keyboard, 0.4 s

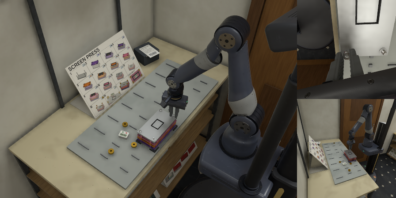R 114 1044 943, 1 100 1, -93 1 37, 15. Base. Camera 1153, 0 71 71, 100 1 0

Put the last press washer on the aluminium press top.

> f13 w1 x2
